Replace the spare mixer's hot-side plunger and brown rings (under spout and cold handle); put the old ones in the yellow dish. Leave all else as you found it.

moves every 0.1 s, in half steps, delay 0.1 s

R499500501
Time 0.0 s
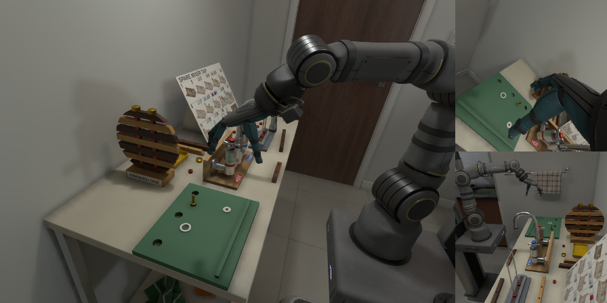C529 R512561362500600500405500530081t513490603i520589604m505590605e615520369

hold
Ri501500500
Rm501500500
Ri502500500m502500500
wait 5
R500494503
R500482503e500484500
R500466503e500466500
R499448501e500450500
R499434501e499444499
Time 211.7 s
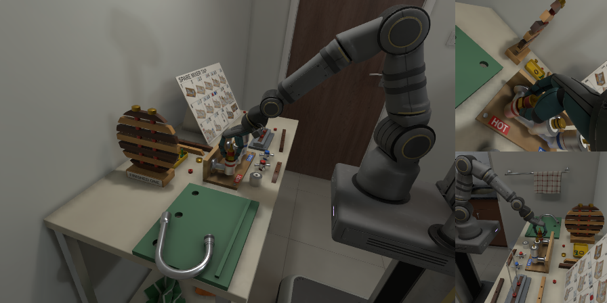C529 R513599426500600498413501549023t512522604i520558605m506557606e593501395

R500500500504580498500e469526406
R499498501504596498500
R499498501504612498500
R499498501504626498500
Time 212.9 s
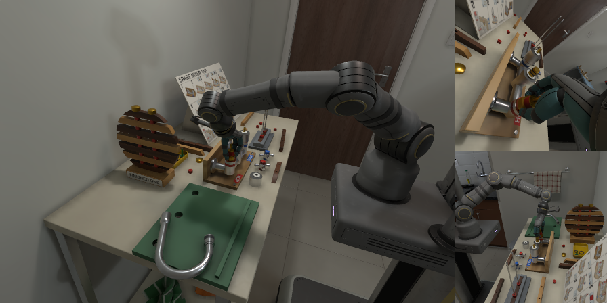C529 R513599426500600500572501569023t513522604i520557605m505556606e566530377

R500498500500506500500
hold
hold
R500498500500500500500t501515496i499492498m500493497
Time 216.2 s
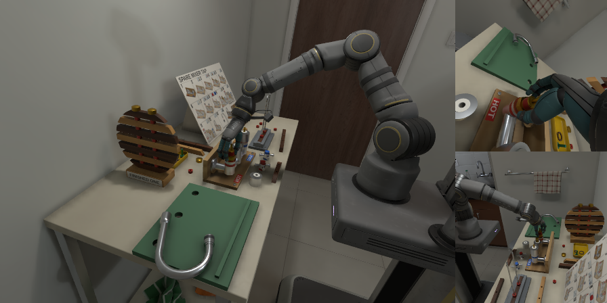C529 R512598426500600500448500414035t513516604i520563606m505563605e593522442

R501502501501366499500
R501502501500392497500
R503502500500434497500
R503502500500470497500
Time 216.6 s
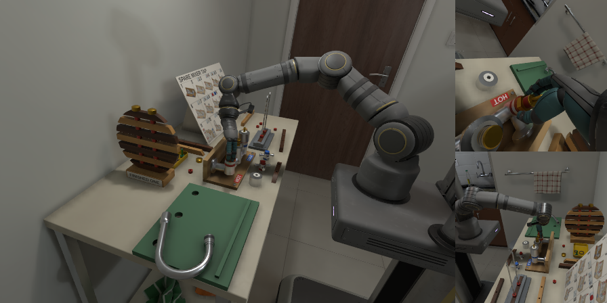C529 R512598426499600500515500401035t513516604i520563606m505563605e580534441

R503500500
hold
hold
Rt500503500i500496500m500497500
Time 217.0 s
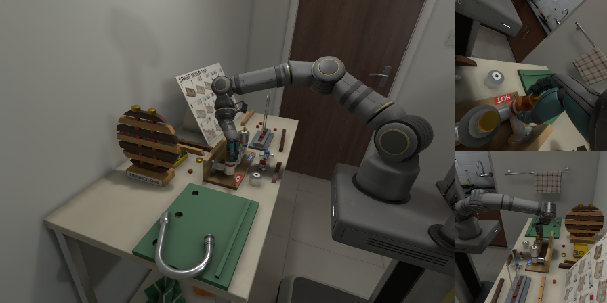C529 R513599426500600500523500403035t513516604i520563606m505563605e579535440

Rt500505500i500494500m500495500
Rt500505500i500494500
Rt500505500m500495500
Rt500499500i500499499m500495500
hold
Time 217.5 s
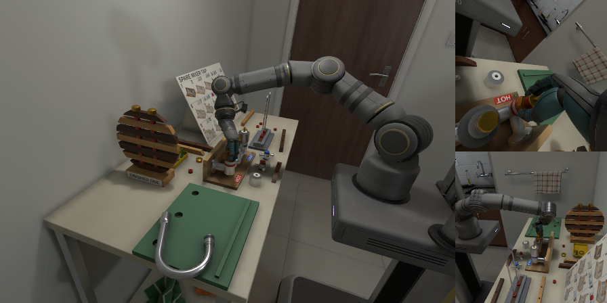C529 R513599426500600500523500403027t513519605i520559606m505557605e579535440

Rt500507498i500494499m500498499
Rt501519495i499489498m500494497
Rt502521494i499488497m500492496
hold
R500498500500510500500i498488497m500491497
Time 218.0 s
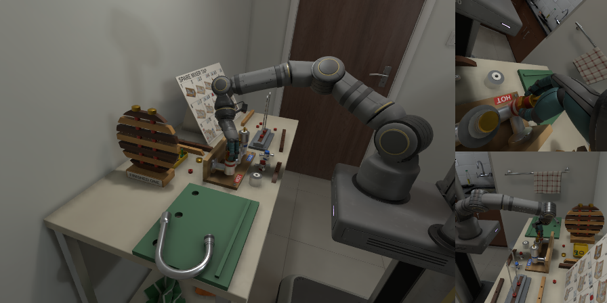C529 R513599426500600500523500403024t513521604i521558605m505556605e579535440

R499498501501546501500
R499498501501586501500
R500498500501616501500
R500498500499632501500t502522493i497487496m499490496
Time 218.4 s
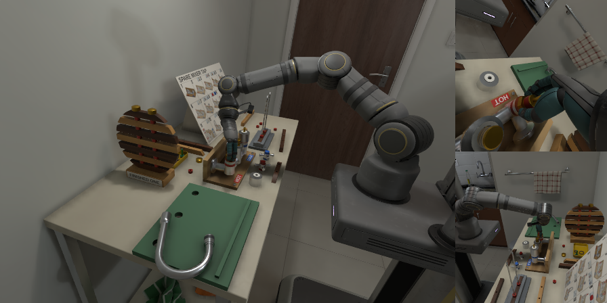C529 R513599426500600501495501400024t513521604i521558606m506556605e583531441

R500498500499636501500t502524492i497486496m499489496
R500498500499636501500t502526490i498485495m499489495
R499500501500636500500
R500500503500632500500t503527490
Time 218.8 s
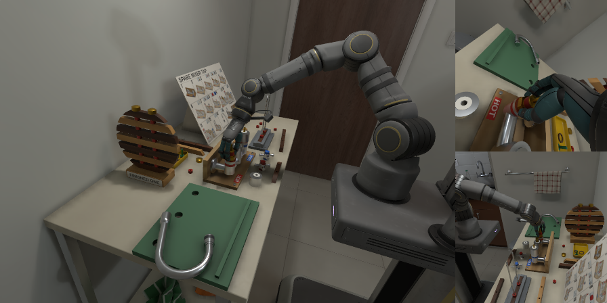C529 R513599426500600501428501431023t512521604i521556605m505556605e597517439

R500500503500620500500i497487496
R500500503500606500500
R500500503500594500500
R500500503501578501500
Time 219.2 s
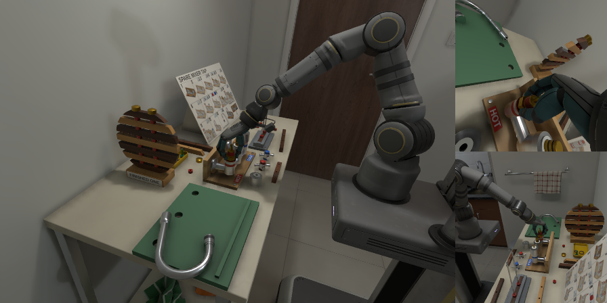C529 R513599426502600500400502491022t512522604i521556605m505556604e599505423

R500500503501566501500
R501500501501556501500
R501500501500552500500e479498416
R501500501500552500500
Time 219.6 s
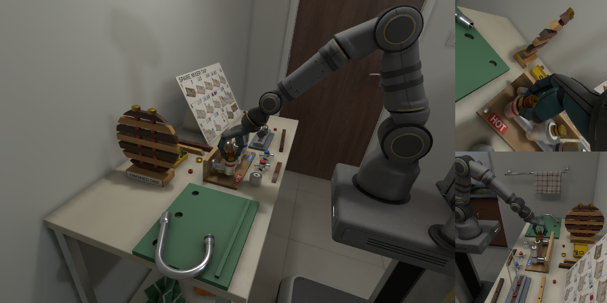C529 R513599426500600499405501532022t512522604i521556605m505557604e595501402

R500500503501560499500e476510410
R500500503501570499500t504525491i497485495m500488496
R500498503504578498500e469524404
R500498503504590498500
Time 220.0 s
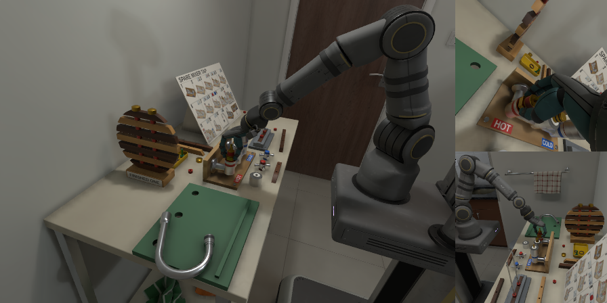C529 R513599426500600498423502564022t513522604i520557605m505557605e591503388

R500498503504608498500
R500498503504624498500
R500498503504632498500
R500498500503634500500t501523493i498486496m500491497
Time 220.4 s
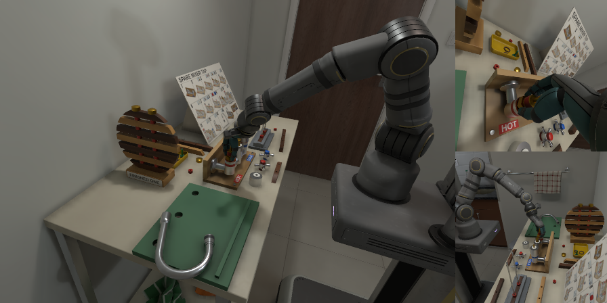C529 R513599426500600499478501597022t515522604i520557605m505556605e583512375

R500498500501634499500t501525491i498485495m500490496
R500498500500634500500
R500500500500634500500
R500500500500608500500
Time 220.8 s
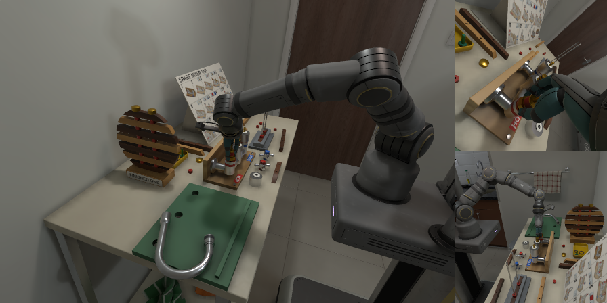C529 R512599426499600500543501590022t513522604i520556605m505556605e573522372

R501500499500566497500
hold
Rt502521493i498487496m500491496
Rt502524492i498486496m500489496
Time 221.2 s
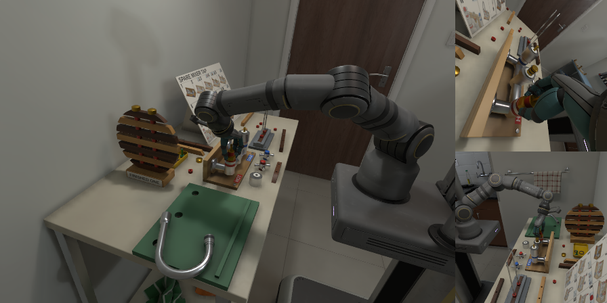C529 R512599426500600500574500568022t513522604i521556605m505556605e565531377

Rt502525491i497485495
R501498501500500500500t501518495i498490497m500492497
Rt500505499i499497499m500497499
R501498501500502500500t500499500i500501500m500501500
R500498500499500501500t500499500i500501500m500501500
R500498500499488501500t500498500i500501500m500502500
R501498501500448500500t500498500i500502500m500502500
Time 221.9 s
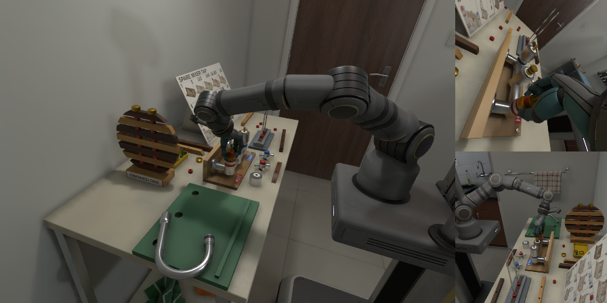C529 R512599426500600500574500567027t513520605i521559606m505558605e565531378

R500498503500404500500t500495500i499504500m500505500
R501498501500372500500t500496500
R501498501500358500500t499498500m500502500
R501500499500354500500
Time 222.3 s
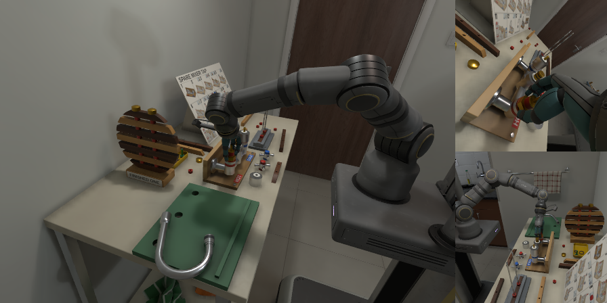C529 R512599426500600500541501591034t513516605i520562606m505562605e572523373

R501502499500354500500
R500502497500354500500
R501502499500360500500
R501500499500386500500
